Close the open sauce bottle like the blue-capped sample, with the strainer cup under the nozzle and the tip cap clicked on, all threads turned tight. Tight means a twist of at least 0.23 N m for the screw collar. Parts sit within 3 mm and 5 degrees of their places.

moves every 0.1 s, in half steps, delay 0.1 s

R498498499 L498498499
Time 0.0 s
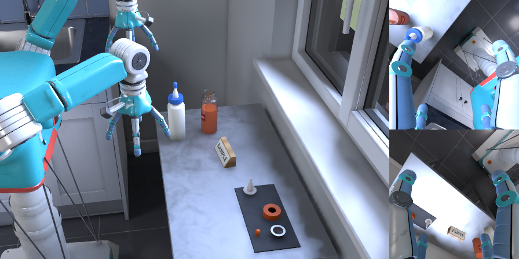C535 R461659476499600499492501600126t500427623i572500623m500572623r428500623e406617431 L449638563500600500508500400126t500573623i573500623m500427623r427500623e400600614

B505500504
B516500515
B531501531
R508500507 L506500506 B544502545
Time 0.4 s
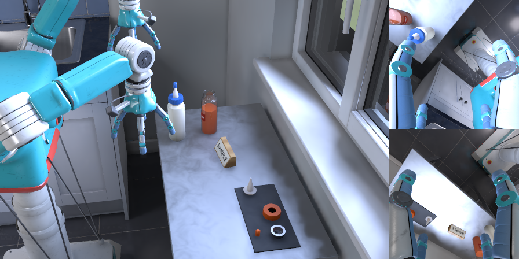C535 R467658478500600500490500599126t500427623i572500623m500572623r428500623e411617432 L452638566501600500510500401126t500573623i573500623m500427623r427500623e402600615

B552502553
B555503555
L498498499 B554505549
B547506537
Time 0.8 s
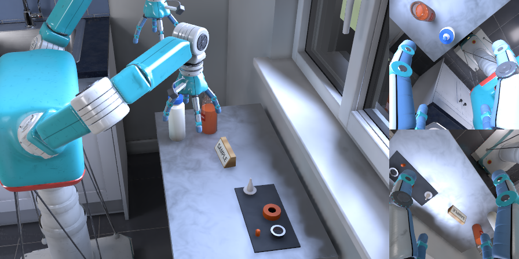C535 R499658502499600499473500596126t500427623i572500623m500572623r428500623e449617446 L470638586501600500527500404126t500573623i573500623m500427623r427500623e411600625

B536507519
R494494494 L494494494 B521508498
hold
hold
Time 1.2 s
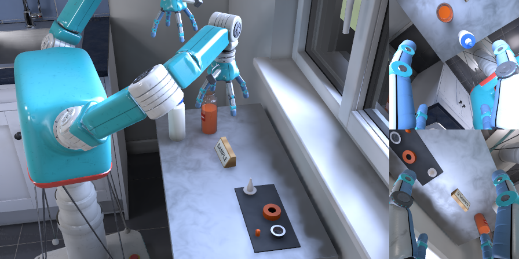C535 R516659516499600499466501594126t500427623i572500623m500572623r428500623e475617459 L481638597500600499535500406126t500573623i573500623m500427623r427500623e417600632

hold
R502500505
hold
hold
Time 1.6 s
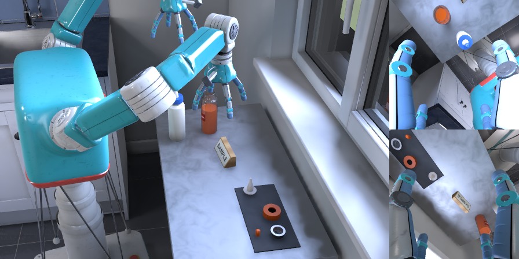C535 R514659514499600499467501594126t500427623i572500623m500572623r428500623e472617456 L480638596500600500533500406126t500573623i573500623m500427623r427500623e420600632

hold
hold
hold
L498498499
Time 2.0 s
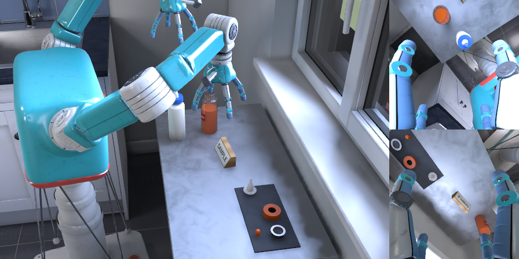C535 R514659514499600499467501595126t500427623i572500623m500572623r428500623e472617456 L480638595500600500533500406126t500573623i573500623m500427623r427500623e419600632

R499500497t500508500i492500500m500492500r508500500 L500502500497496496500 B500500500
R505506491500498500500t500512500i488500500m500488500r512500500 L509512500495490493500
R510514482500494500500t500511500i489500500m500489500r511500500 L518526501490482485500
R518522476500492500500t500509499i490500499m500490499r510500499 L529542502483472477500
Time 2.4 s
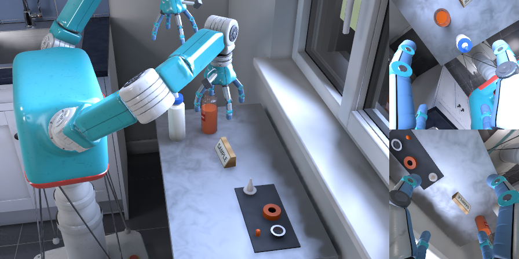C535 R514660512499600499466501594113t500437624i563500624m500563624r437500624e472618456 L481640595504600497538496407126t500573623i573500623m500427623r427500623e419600633

R525528468500492500500t500506500i490500500m500490500r510500500 L535554508474464472500
R527534463501492498500t500505500i489500500m500489500r511500500 L532560508466462470500
R530538457501492498500t500505500i488500500m500488500r512500500 L528560506461464472500
R531540456500492500500t500506500i489500500m500489500r511500500 L527556506458466472500e475508557
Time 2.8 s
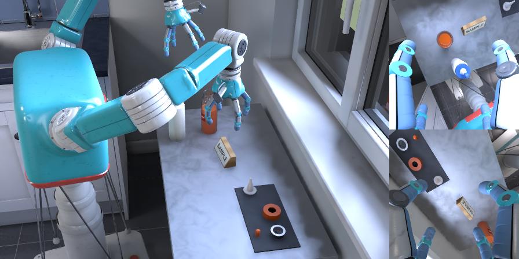C535 R520667505500600500460500592093t500445623i551500623m500551623r449500623e473622452 L489652596527595482556469423126t500573623i573500623m500427623r427500623e415601644

R534540455500492500500t500508500i489500500m500489500r511500500 L523554508456470476500e478510549
R533540457500492500500t500508500i490500500m500490500r510500500 L518554508455474478500e483516548
R531542456498494499500t500509500i495500500m500495500r505500500 L516552509455476478500
R534540455499494497500t500508500i496500500m500496500r504500500 L512550507456476480500
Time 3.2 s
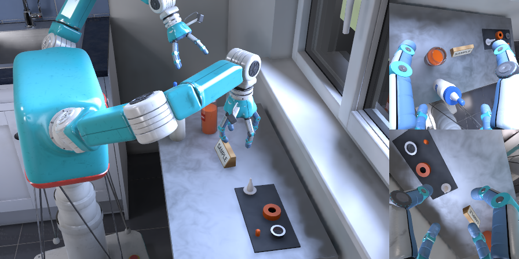C535 R528676496499600500455500589071t500454623i539500623m500539623r461500623e474626449 L495665597548579462562438451126t500573623i573500623m500427623r427500623e411603655

R532540454501492498500t500501499i496500499m500496499r504500499 L511548506455480482500
R531540456501492498500t500508499i485500497m500485497r515500497 L508546507455482482500
R533542457500492500500t500505500i499500500m500499500r501500500 L509548509455484482500
R533540457500492500500 L508552511452484483500
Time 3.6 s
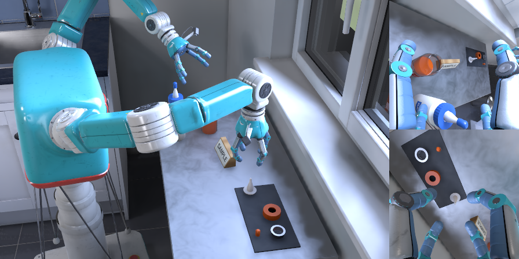C535 R535685486500600500450500587055t500462623i530500622m500530622r470500622e475631446 L497675599564556448557420484126t500573623i573500623m500427623r427500623e411608661

R533540457500492500500 L507558513448484483500
R533540457499492497500 L506564515443486483500e547614564
R531540456498492499500 L503568515441492483500e542640569
R531540456500492500500e512516507 L502570517441498486500e532654563
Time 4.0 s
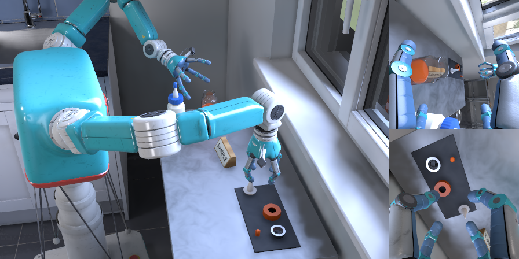C535 R541694478500600500445500584058t500464623i535500623m500535623r465500623e477635445 L499687601574529440548414518126t500573623i573500623m500427623r427500623e419624671

R532542458501492498500 L501568519448506490500e520642547
R532542458501492498500 L500564521459514496500e512612527
R529544459500492500500 L499558518470522500500e512580511
R526550464500492500500 L500552516483530502500
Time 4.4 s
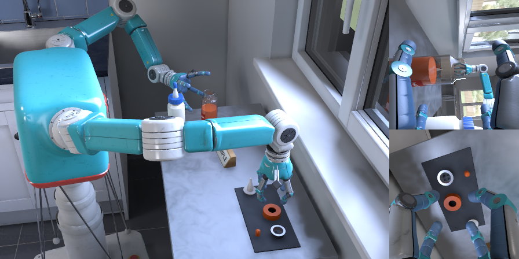C535 R548703469500600500441500580058t500464623i535500623m500535623r465500623e480640447 L500701605573500432544423547126t500573623i573500623m500427623r427500623e424653681

R518548476499492497500 L499542515493534505500
R510544482499492497500 L499536515501536507500
R505534491500492500500 L499526511503532506500
R504524497500494500500 L499516506504524505500
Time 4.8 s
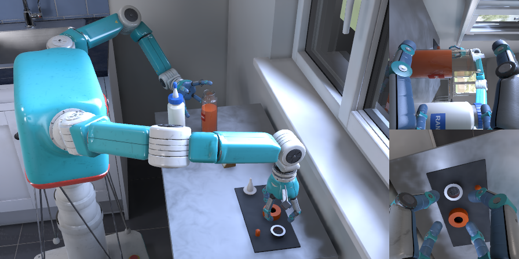C535 R553715463500600500435500576058t500464623i535500623m500535623r465500623e483646448 L500712609553497415558429539126t500573623i573500623m500427623r427500623e428660679

R501514498 L499508502504514505500
hold
L498496499
hold
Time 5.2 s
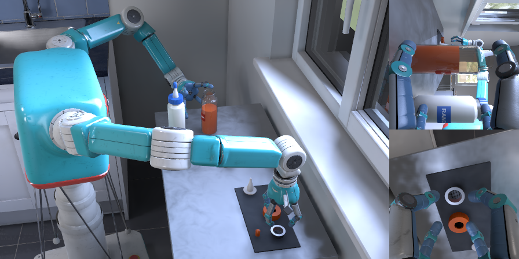C535 R553718463500600500434500575058t500464623i535500623m500535623r465500623e484648449 L499714609545500411563430532126t500573623i573500623m500427623r427500623e431660676

hold
hold
hold
R496494500 L498496499
L496494498
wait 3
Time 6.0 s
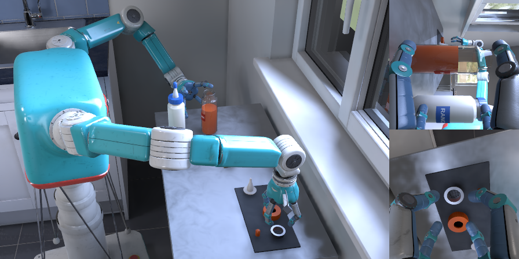C535 R553718463500600500434500575058t500464623i535500623m500535623r465500623e484647448 L499713609545500411563430532126t500573623i573500623m500427623r427500623e431659676

R500514500
R499534502
R499552502
R498560504t500504500i496500500m500496500r504500500
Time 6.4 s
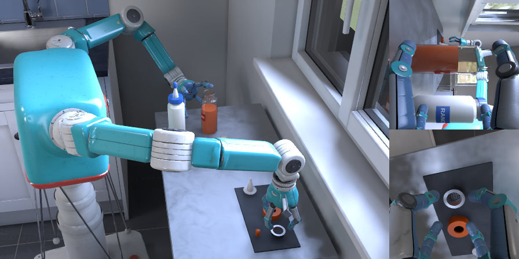C535 R553721463500600500434500575058t500464623i535500623m500535623r465500623e484649449 L499713609545500411563430532126t500573623i573500623m500427623r427500623e431659676

R499550502t500512500i488500500m500488500r512500500
R499534502t500512500i488500500m500488500r512500500
R498514499t500502499i497500499m500497499r503500499
Rt500505498i491500497m500491497r509500497
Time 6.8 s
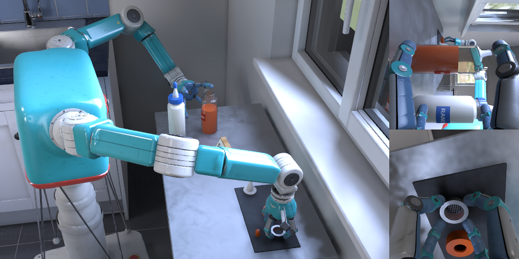C535 R553733463500600500434500575038t500474623i526500623m500526623r474500623e486654450 L499713609545500411563430532126t500573623i573500623m500427623r427500623e431659676

Rt500509496i486500494m500486494r514500494
Rt500512496i483500493m500483493r517500493
Rm500484494
Ri484500494r516500494
R498494499 L500498500t500496500i496500500m500504500r504500500
R499482502 L503504495t500495500i495500500m500505500r505500500
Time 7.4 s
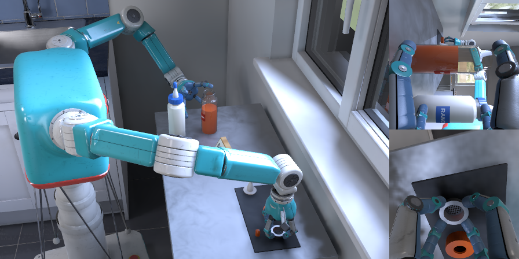C535 R553733463500600500434500575035t500475622i524500622m500524622r476500622e486654450 L499713609545500411563430532126t500573623i573500623m500427623r427500623e431659676

R497466505 L509512487t500495500i495500500m500505500r505500500
R490448522 L518520476t500498500i499500500m500501500r501500500
R482436540e490456501 L525522468t500494502i490500503m500510503r510500503
R475440566e493458505 L525516459t500499500i498500500m500502500r502500500
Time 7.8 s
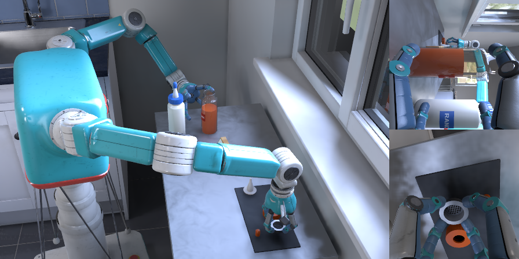C535 R552727465500600500434500575035t500475622i524500622m500524622r476500622e485651449 L502716607545500411563430532121t500567623i567500623m500433623r433500623e433662674

R470450584e495466509 L525510454t500494501i489500502m500511502r511500502
R466458591e499470515 L519504460t500486501i478500501m500522501r522500501
R466458591 L514498471t500500499i500500499m500500499r500500499
R465458593 L509496480t500495500i493500500m500507500r507500500
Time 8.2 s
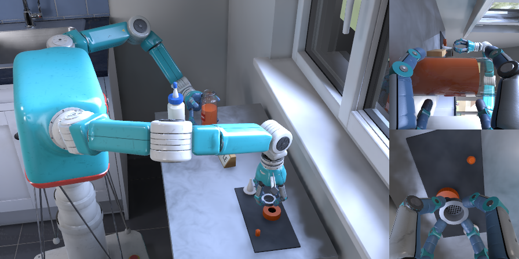C535 R547716481501600500434501575035t500475622i524500622m500524622r476500622e484642451 L507720598545500411563430532101t500559625i555500626m500445626r445500626e438667668

R465458593 L505496482t500488500i483500499m500516499r516500499
R468458592 Lt500477499i469500496m500530496r530500496
R468456592 L499496497t500480498i472500495m500526495r527500495
R466456591 Lt500482496i470500493m500527493r527500493
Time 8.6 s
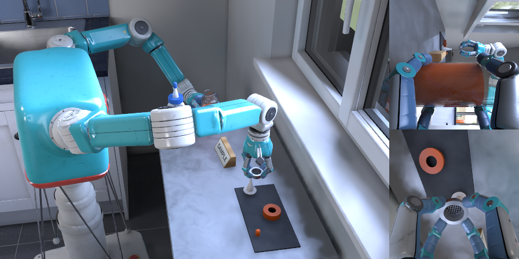C535 R540708501501600500434501575035t500475622i524500622m500524622r476500622e485637457 L509719594545500411563429532082t500549625i549500625m500454625r454500625e440667666

R464458590502500501500
R466458591e508472552 Lt500483497
R466458591
R465458593
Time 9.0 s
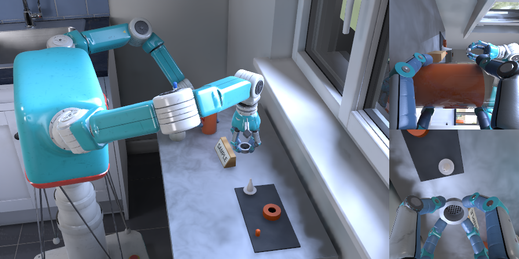C535 R533699521500600500434500575035t500475622i524500622m500524622r476500622e487632466 L509719594545500411563430532080t500548623i548500624m500455624r455500624e440667666

R466458591
R466458591
R465460593
R464464594
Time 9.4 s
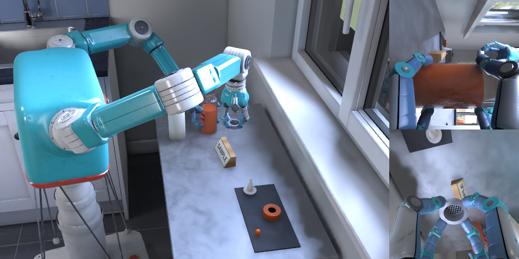C535 R526691541500600500434500575035t500475622i524500622m500524622r476500622e488627479 L509719594545500411563430532080t500548623i548500624m500455624r455500624e440667666

R464470594
R464474594
R463478596
R463484596502498501500 Li471499494m501526494r525499495
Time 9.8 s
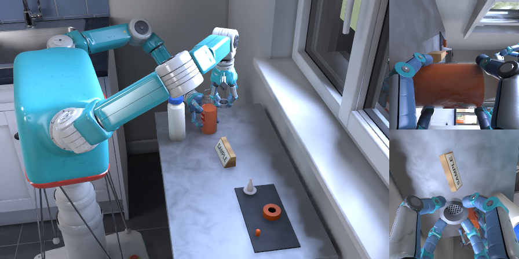C535 R520685558501600500434500575035t500475622i524500622m500524622r476500622e487624496 L509719594545500411563430532080t500548623i548500624m500455624r455500624e440667666

R463490596 Li471499494m501526494r525499495
R465494593500500500500 Li471499494m501526494r525499495
R470496584 Li471499494m501526494r525499495
R476496564 Li471498494m501526494r525498495
